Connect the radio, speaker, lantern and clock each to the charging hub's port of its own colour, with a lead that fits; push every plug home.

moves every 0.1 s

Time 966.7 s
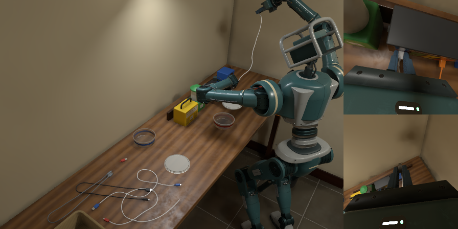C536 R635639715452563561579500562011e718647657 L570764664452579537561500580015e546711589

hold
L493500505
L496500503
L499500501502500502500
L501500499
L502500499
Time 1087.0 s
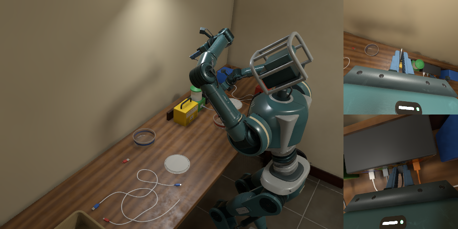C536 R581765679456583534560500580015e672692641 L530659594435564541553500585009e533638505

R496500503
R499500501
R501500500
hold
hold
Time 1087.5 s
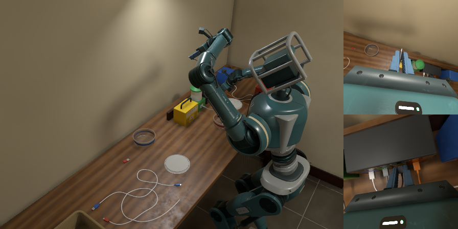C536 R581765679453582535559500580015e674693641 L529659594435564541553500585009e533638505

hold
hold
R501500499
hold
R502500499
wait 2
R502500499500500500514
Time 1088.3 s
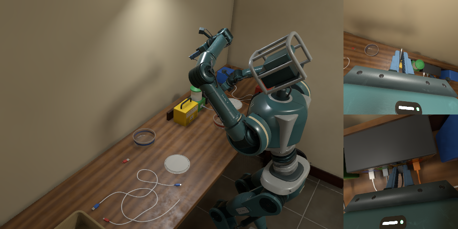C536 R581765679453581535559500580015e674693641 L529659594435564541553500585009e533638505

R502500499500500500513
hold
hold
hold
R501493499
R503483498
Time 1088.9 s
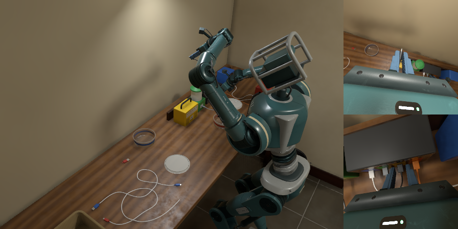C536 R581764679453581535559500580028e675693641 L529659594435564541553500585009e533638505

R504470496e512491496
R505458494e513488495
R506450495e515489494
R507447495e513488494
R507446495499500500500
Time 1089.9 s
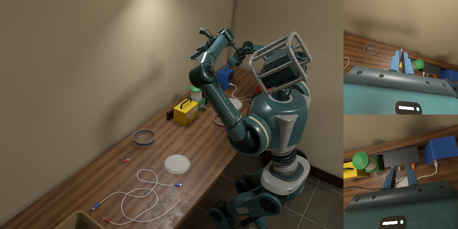C536 R585716672451581533555500583028e685682636 L530660594435565541553500585009e533639506

R477497483500482500500 L514512505498502497500
R476500483500481500500 L516512505498502497500
R476500482500481501500e485494504 L517511505498502497500
R477499481500481501500 L515511505498502497500
R477499482500481501500 L515512505498502497500
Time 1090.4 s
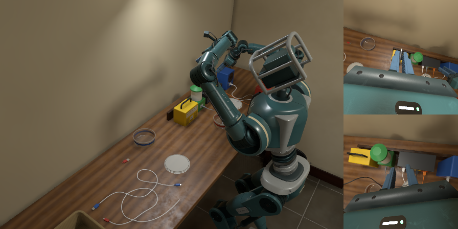C536 R573715662443581514524500597028e678680638 L539666597441570541556500583009e534639510

R477500482500481500500 L515513505498502497500
R478499482501482500500 L514515505498502497500
R478499482501482501500 L513517504498502497500
R478500481500481501500 L512521503
R478500481500481500500 L510525503499501498500
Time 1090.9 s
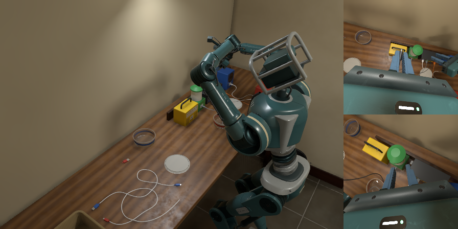C536 R562714653441580495492500600028e667679641 L545674599445574540559500581009e535642514

R479499482500481500500 L507529503499501498500
R478499482500481501500 L505533502e497507506
R479500482500481500500 L503537501499501499500e496508506
R479500482500481500500 L502540501
R479499482500482501500 L501542500
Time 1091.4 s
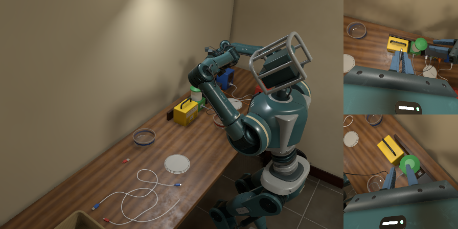C536 R549714642448581473454500589028e651680642 L548694600448575540560500580009e532646518

R479499482500482501500e470498496 L500544500
R480499482500482500500e468498494 L500544500
R480499482500481500500 L501544500
R480500483500482500500 L501543500
R482501484500483500500 L500540500
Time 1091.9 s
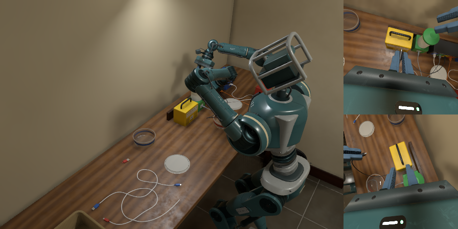C536 R538714632460580456426500567028e633681638 L549718600448576540560500580009e530655524

R485500487500486501500 L500533500
R489500490500490500500 L500523500
R494500494500494500500 L500513500e502503505
L500505499
hold
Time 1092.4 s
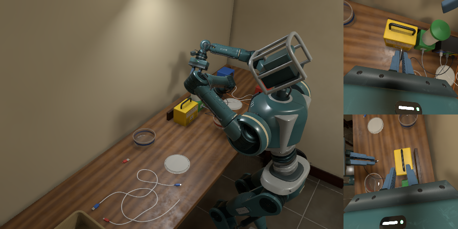C536 R533714628468580450416500554028e623681634 L548729600448576540561500580009e529659528

hold
L500500500
hold
hold
R499499501 L500500500500500501500
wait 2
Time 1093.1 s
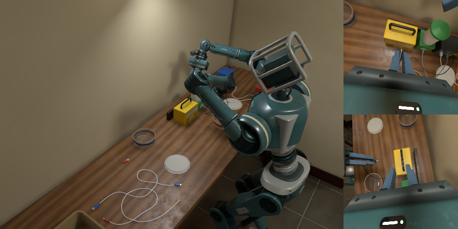C536 R533714628468580450416500554028e622681634 L548729600447575540560500580009e530659528

R499501499500500500518 L500501500
R496507495 L499510500
R492513490 L498521500
R487521484 L497534501
R483528479 L497543501
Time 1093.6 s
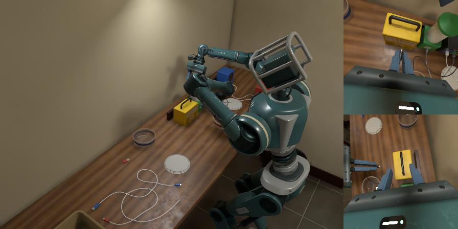C536 R529721623468580450416500554046e620684634 L548740601447575540560500580009e529664530

R481533476501501500500 L496549501
R482535477 L494551502e500530514
R488539485 L490546506e502525512
R494543493 L486537509e500523508
R498538498 L487522509500499500500
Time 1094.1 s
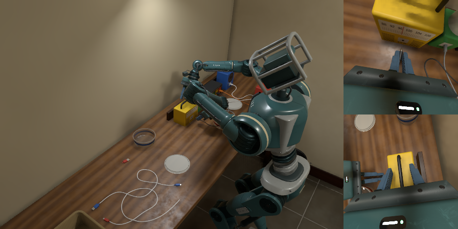C536 R522742614467581450416500555046e615693632 L542764604448575540560500580009e529678537

R499528499 L490509507
R500519500500500500500 L492501506
R500514500 L494499505
R500511500 L497499502
hold
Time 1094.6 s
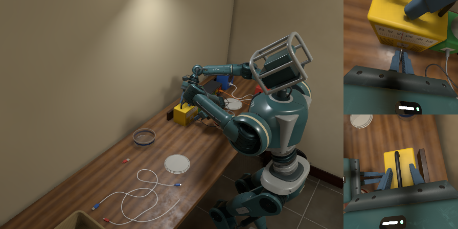C536 R522747614467580450416500555046e615697632 L540764606447575540560500580009e528681537

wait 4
L498501501
hold
hold
L499500501
hold
hold
L497501503
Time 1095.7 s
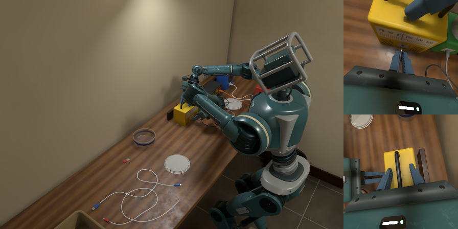C536 R522747614467580449416500555046e615697632 L539764606447575540560500580009e528681537

L495501505
L495501505
L495501504
L495501504
L495501504
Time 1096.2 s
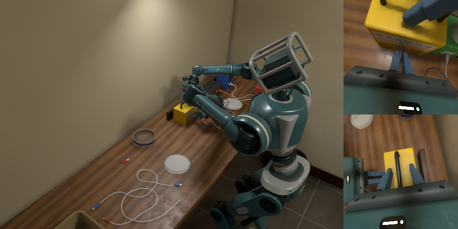C536 R522747614467580449416500555046e615697632 L537764608447575539560500580009e528681537

L495501503
hold
hold
L493501504
L490501507
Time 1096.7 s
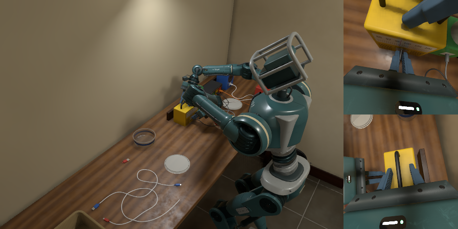C536 R522747614467580449416500555046e615697632 L537764608448576539560500580009e528682537

L489501508
L488501508
hold
L489500507
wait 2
L492500505
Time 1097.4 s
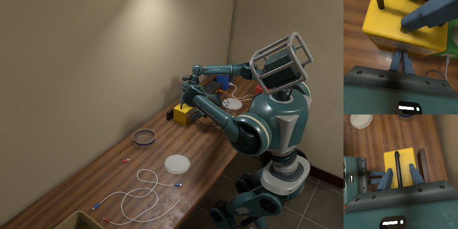C536 R522747614467580450416500555045e615698632 L536764609449577538560500580009e527682537

L495500503
L498500501
L500500500
hold
hold
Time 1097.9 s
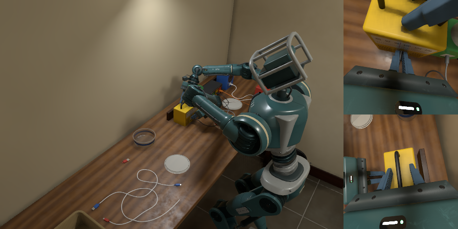C536 R522747614467580449416500555046e615697632 L536765609447575539560500580009e527682537

L500500500500500500517
hold
hold
hold
hold
hold
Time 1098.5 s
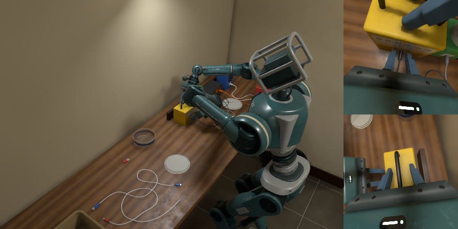C536 R522747614467580449416500555046e615697632 L536764609447575540560500580026e527682537

R500506500 L501497500e502493500
R500496500 L502489499
R502482502 L504477497
R504465505 L506464495
R508459509 L508455495500501500500
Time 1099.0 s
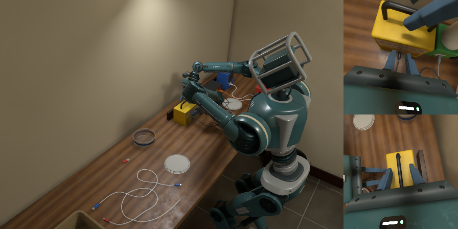C536 R522742615467580450416500555046e616693632 L537757608447575539560500580026e527675535

R511459513e509477503 L507450495
R512460516 L506448496e503468485
R512459516 L506446496e504468485
R513459516500501500500 L506446494e503471483
R515460516499502500500 L504447492e501475480
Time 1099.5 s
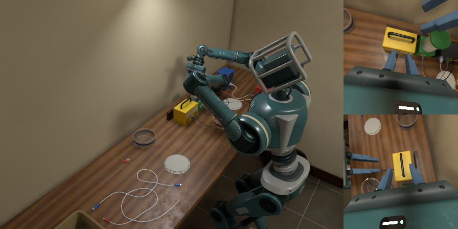C536 R529717623467581451417500555046e621682634 L541726605448575540561500580026e528658526

R517465515499506500500 L498453488500501500500e497479476
R519474513499513500500 L490464483500503500500e491484470
R519484509499517501500 L484477479500504500500e486491468
R518492506499518501500 L481488479500504500500e483497468
R517497504499518501500 L480495479500504500500e484500470
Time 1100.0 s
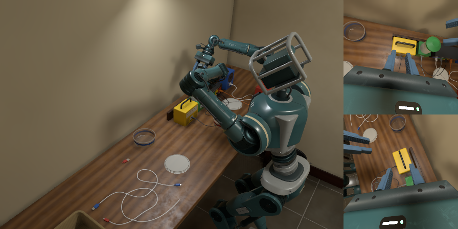C536 R539705629455579459432500574046e637676638 L536709595450575543565500576026e523651510

R517499504499518501500 L479497479500504500500
R517499504499518501500 L479497479500504500500
R517498505499518500500 L479497479500504500500
R517498505499518500500 L480496479500504500500
R517499505499518501500 L480496480500504500500
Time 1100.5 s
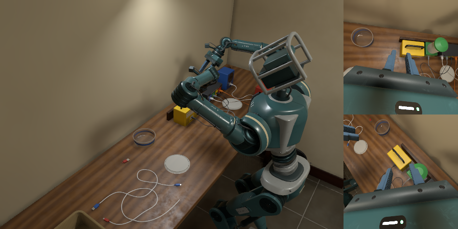C536 R548704632442578476461500592046e654674640 L525707584454575547571500571026e515654492

R518499505500518501500 L480496479500505500500
R518498505500519501500 L480497479500505500500e493508465
R517498504500519501500 L480496479500504501500
R518498505499518501500 L480496479500504501500
R519498505499518501500 L479496479500504500500
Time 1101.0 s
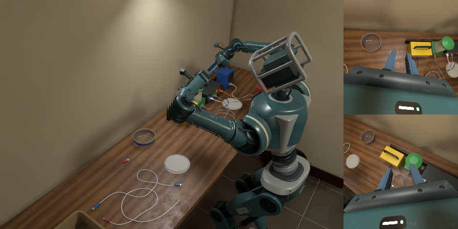C536 R558703635435576497496500600046e668672639 L514705573457575551577500564026e511659474

R519499505500518501500 L479497479500504500500
R518499505500518500500 L480496479500504500500
R519499505500519500500 L480496479500504500500
R518498505500518501500 L480496479500504500500e503513471
R518498505500517501500 L481497480500504500500e504512474
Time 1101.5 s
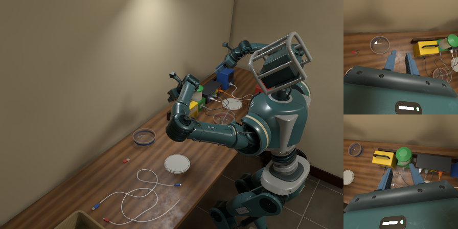C536 R568702637437575520530500596046e677672637 L503703561462575554582500558026e511668457

R515499504500514500500 L485497484500503500500
R511500503500511500500 L489498488500502500500
R506500502500506500500e503496498 L493499493
R503500501500502500500
hold
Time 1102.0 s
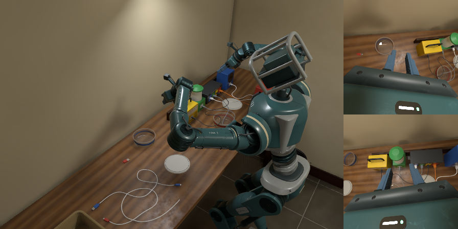C536 R573701639440574530545500589046e680671635 L498701556464575556584500555026e512671450

hold
L500500500
hold
hold
R499501499 L501499500
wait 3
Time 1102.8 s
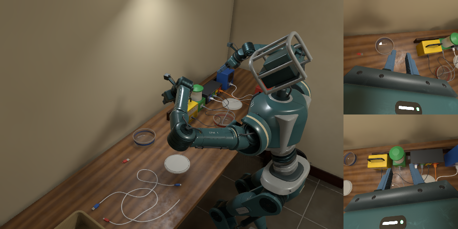C536 R573702639440574530545500589046e680671635 L498701556464575556584500555026e512671451

hold
hold
hold
hold
hold
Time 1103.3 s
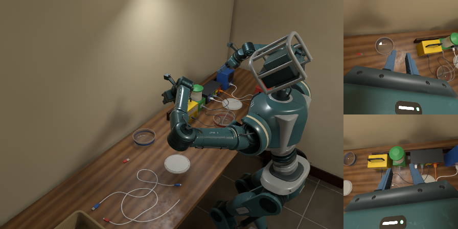C536 R573702639440574530545500589046e680671635 L498701556464575556584500555026e512671451

hold
hold
hold
hold
hold
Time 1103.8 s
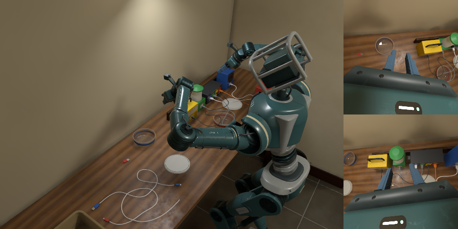C536 R573702639440574530545500589046e680671635 L498701556464575556584500555026e512671451

done
